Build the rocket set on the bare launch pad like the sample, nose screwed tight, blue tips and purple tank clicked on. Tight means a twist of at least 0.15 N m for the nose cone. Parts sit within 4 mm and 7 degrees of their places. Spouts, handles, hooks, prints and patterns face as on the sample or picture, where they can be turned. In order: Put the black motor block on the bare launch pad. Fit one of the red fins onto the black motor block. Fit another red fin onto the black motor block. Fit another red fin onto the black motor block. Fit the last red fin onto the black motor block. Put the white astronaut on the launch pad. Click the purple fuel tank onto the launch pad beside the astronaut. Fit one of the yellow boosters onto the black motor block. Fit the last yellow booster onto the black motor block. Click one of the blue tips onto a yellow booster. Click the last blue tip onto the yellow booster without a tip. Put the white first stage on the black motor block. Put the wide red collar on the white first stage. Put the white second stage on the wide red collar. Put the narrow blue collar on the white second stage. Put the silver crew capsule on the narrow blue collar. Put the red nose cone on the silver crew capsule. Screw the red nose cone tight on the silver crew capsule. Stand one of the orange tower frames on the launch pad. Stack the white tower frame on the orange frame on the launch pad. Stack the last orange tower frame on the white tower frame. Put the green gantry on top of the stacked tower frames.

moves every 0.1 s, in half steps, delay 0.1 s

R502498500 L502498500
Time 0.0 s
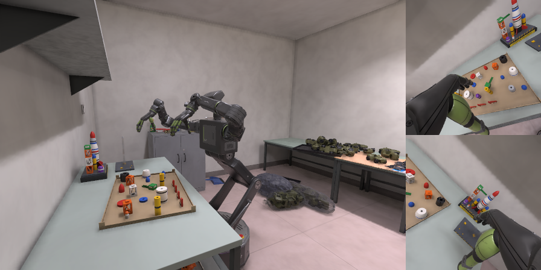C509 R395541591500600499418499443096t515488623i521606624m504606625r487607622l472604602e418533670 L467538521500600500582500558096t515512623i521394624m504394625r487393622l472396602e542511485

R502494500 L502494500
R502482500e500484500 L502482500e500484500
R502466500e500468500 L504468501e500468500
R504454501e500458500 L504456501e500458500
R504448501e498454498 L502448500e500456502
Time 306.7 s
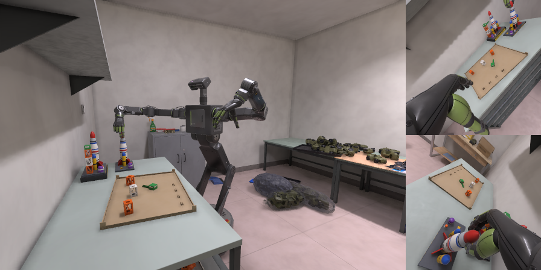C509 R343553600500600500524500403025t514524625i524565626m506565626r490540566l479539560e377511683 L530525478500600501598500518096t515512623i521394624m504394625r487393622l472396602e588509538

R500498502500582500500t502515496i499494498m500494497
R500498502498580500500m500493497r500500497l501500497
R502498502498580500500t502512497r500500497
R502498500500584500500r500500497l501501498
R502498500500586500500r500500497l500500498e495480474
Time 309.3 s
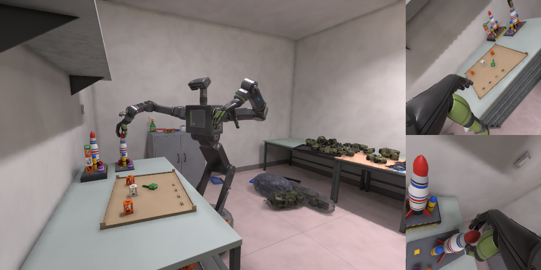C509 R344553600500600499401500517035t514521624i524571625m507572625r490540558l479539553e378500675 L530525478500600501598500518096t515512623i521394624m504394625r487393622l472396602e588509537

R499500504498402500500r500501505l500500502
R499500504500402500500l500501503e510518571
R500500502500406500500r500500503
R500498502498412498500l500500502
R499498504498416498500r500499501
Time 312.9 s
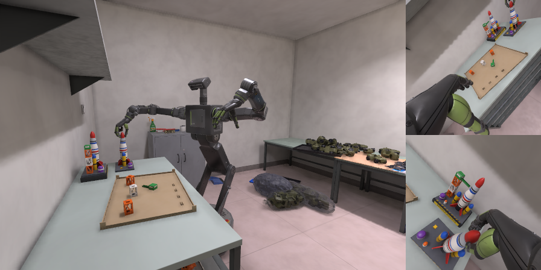C509 R344554600500600499411500455023t514527624i523566625m506566626r491540560l479540554e379506688 L530525478500600501598500518096t515512623i521394624m504394625r487393622l472396602e587509537

R502498500500600500500m500491497r500501497l500500498e490480420
R502498500500602500500
R502498500502600500500
R502498500502598498500r499501499l500501499e504492403
R502498500500588498500
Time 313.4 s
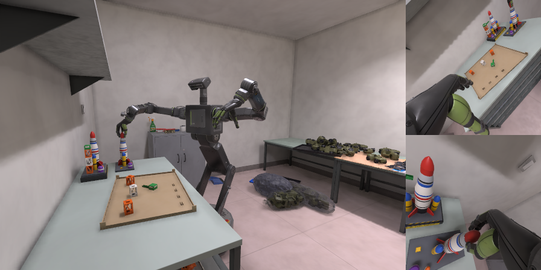C509 R344554600499600498407500537023t514527624i523566625m507566626r491541557l479540552e377503671 L530525478500600501598500518096t515512623i521394624m504394625r487393622l472396602e588509537

R502498500500572500500e512486433
R502498500500544498500r500501499l500501499
hold
hold
R502498502t502510498m499492497r500501500
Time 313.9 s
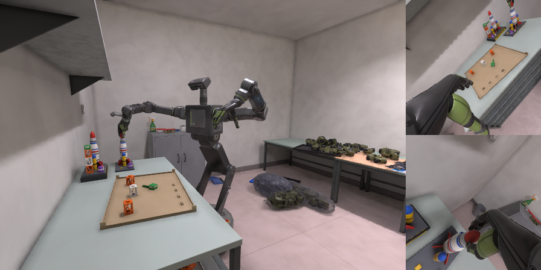C509 R344554600499600498431501573023t514527624i523566625m507566626r490542556l478542551e379501657 L530525478500600501598500518096t515512623i521394624m504394625r487393622l472396602e588509537

R502498502500494500500t501504499i500498500m500497499
R502498502500474500500t500499500i500501500m500501500r500499500
R502498502500450498500t500497500i500503500m500503500r500499500
R499498504500426498500t499495500i500505500m500504500e495490562
R499498504500408500500t500495500i500506500m500506499r500499504l500499503
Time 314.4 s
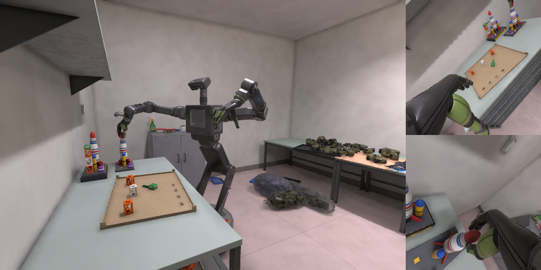C509 R344554600500600499414501551028t514525624i523568625m506569626r490542556l478542551e378501662 L530525478500600501598500518096t515512623i521394624m504394625r487393622l472396602e588509537

R501498506500402500500t501497500i500503500m500504499
R501500506500402500500m500502499r500499507l501498506
R499498504498402500500m500499500l500500503
R497498504498402500500m500499500r500500504l500500503e510516571
R499500504500408500500l500500502
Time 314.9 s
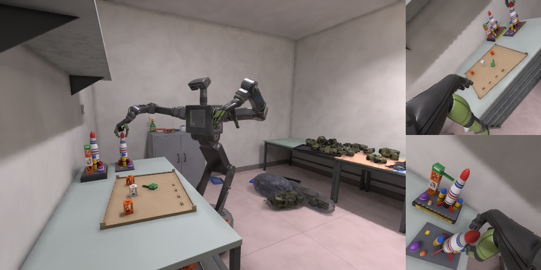C509 R344553601500600499408500461036t515521624i523572625m506573625r490540564l478540556e378504685 L530525478500600501598500518096t515512623i521394624m504394625r487393622l472396602e588509537

R500498502500412500500r500500502
R500500502498416498500
R497498504498420500500l500500501
R497498504500420500500
R500498502500418500500
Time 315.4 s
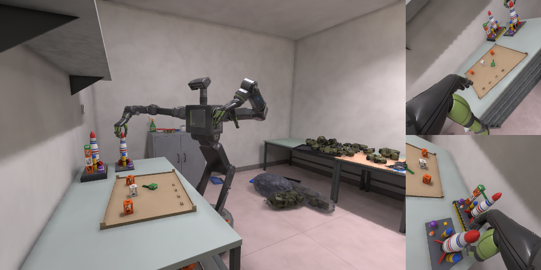C509 R343553601500600500472500404036t515521624i523572625m506572625r490540566l478540559e380508693 L530525478500600501598500518096t515512623i521394624m504394625r487393622l472396602e588509537

R500498500500418500500l501499501e487524454
R500500502500412500500
R502500502500404500500
R502496500498412500500
R502498500500430500500
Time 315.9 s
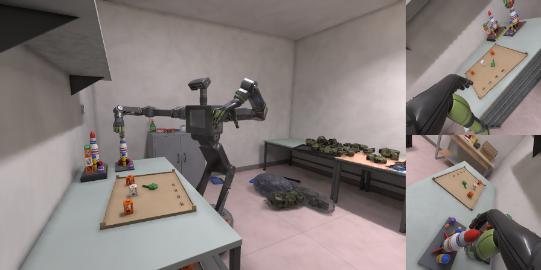C509 R343553600500600499552499414036t515521624i523572625m506572625r490540566l479539560e376512675 L530525478500600501598500518096t515512623i521394624m504394625r487393622l472396602e587509537

R502498502500458500500
hold
R501498506500498502500
hold
hold
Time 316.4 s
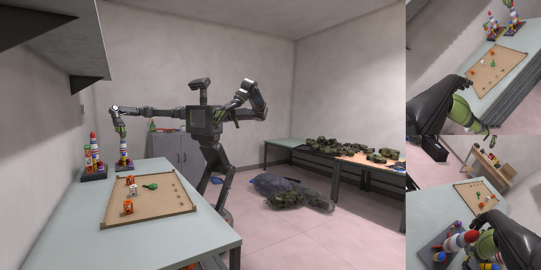C509 R343553601500600499567499426036t515521624i523572625m506572625r490540566l479539560e376512668 L530525478500600501598500518096t515512623i521394624m504394625r487393622l472396602e588509537

hold
hold
R502500500
hold
hold
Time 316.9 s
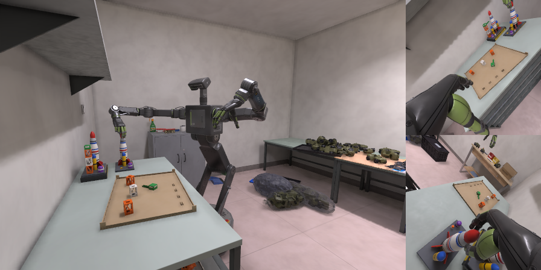C509 R343554600500600499567499426036t515521624i523572625m506572625r490540566l479539560e376512668 L530525478500600501598500518096t515512623i521394624m504394625r487393622l472396602e587509537

Rt500503500i500497500m500496500
R502498500500506500500t500505500i500495500m500495500
R502498500500526500500i500495500m500495500
R502498502500548500500t500504500i500495500m500495500
R501498504500572500500t500499500i500495500m500495500e505492577
R501498504500586500500t501499500i500495500m500495500
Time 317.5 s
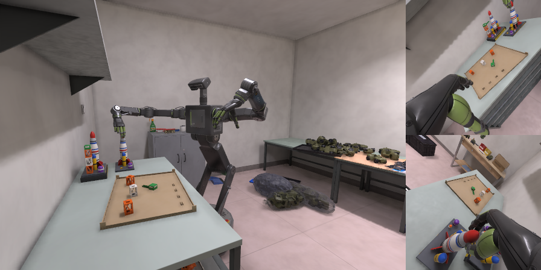C509 R343554600500600500551500414027t514525624i523567625m506566625r490540566l479539560e376513675 L530525478500600501598500518096t515512623i521394624m504394625r487393622l472396602e587509537

R503498505498590500500t501502500i500499500m500499500
R501498504498590500500t501508499i500497499m500497499r500500499l500500499
R499498504500586500500t501512497i499496498m500495497r500500497l500500497
R500500502500584500500t502514497i499494498m500492496
R500498502500584500500t501512497i499494498r500500497l501500497
